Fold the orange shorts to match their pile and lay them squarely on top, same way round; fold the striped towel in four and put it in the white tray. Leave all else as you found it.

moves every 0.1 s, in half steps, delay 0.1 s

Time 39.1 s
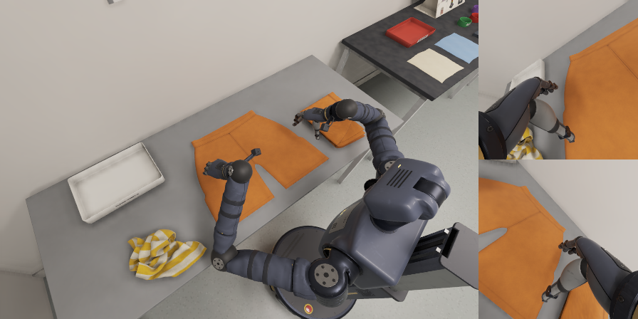C559 R573708412500600500425500567096t515488623i521606624m504606625r487607622l472604602e650706426 L483711356500600500575500434096t515512623i521394624m504394625r487393622l472396602e487718283

hold
R521496514500504500500e538482496
R551488539500510500500e596452485
R574484554500514500500e618448472
R581482558500516500500e611458462
R576484558500516500500e601466456
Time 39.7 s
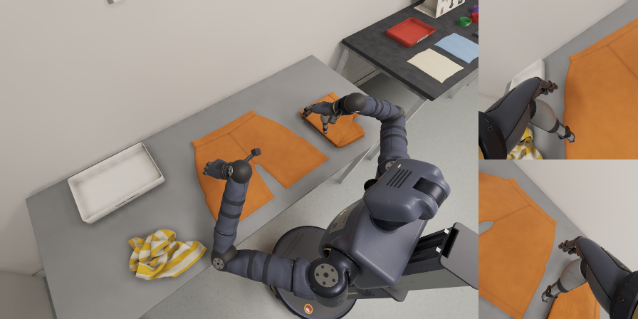C559 R587705422500600500432500573096t515488623i521606624m504606625r487607622l472604602e672696421 L484711356500600500575500433096t515512623i521394624m504394625r487393622l472396602e487718283

R574484557500516500500
R575482556500514500500
R576482558500514500500
R576484558501516502500
R575484556500516500500
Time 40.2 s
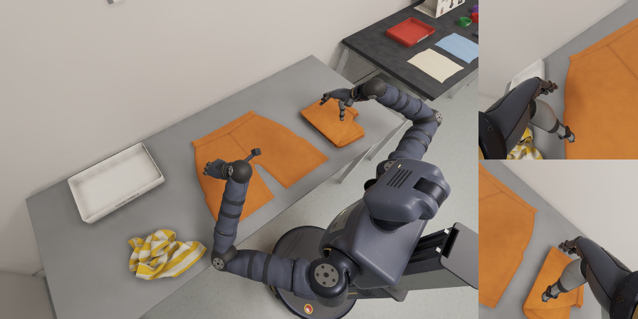C559 R607701438500600500443500582096t515488623i521606624m504606625r487607622l472604602e694686405 L483711356500600500575500434096t515512623i521394624m504394625r487393622l472396602e487718283

R575482556502516499500
R576484558502516499500
R576484558500514500500
R576484558500514500500
R575484556500516500500
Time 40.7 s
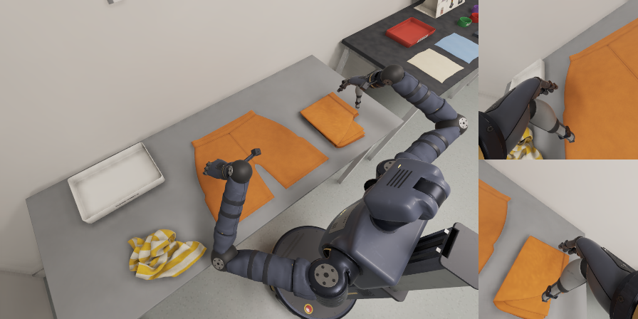C559 R628696454500600499455500589096t515488623i521606624m504606625r487607622l472604602e703679394 L483711356500600500575500434096t515512623i521394624m504394625r487393622l472396602e487718283

R575484556502516499500
R575484556502516499500
R575484556502516499500e500500500
R555488542500512500500
R523496520
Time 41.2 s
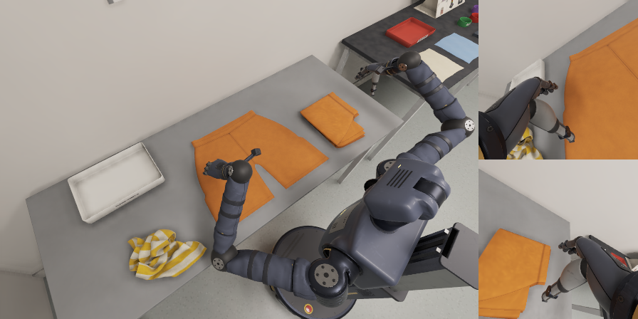C559 R648692468499600499469500595096t515488623i521606624m504606625r487607622l472604602e705678392 L483711356500600500575500434096t515512623i521394624m504394625r487393622l472396602e487718283

hold
hold
R499498498502500499500
hold
R500498500 L500498500
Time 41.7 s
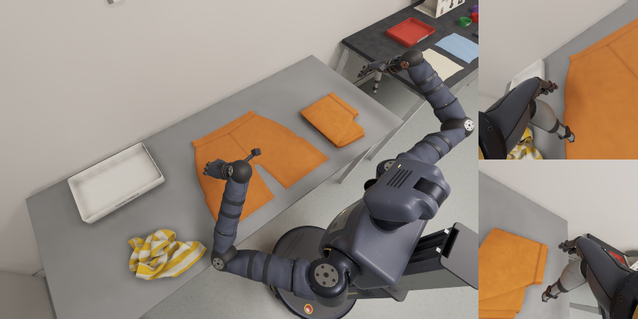C559 R648692468500600500469500595096t515488623i521606624m504606625r487607622l472604602e705678391 L483711356500600500575500434096t515512623i521394624m504394625r487393622l472396602e487718283

R500488500e500490500 L500488500e500488500
R499472498e500472500 L500472500e500472500
R499458498e498460501 L502458499e500460500
R502450499e497460504 L501450497e499454503
R500452500e497460504 L499450498e499454503
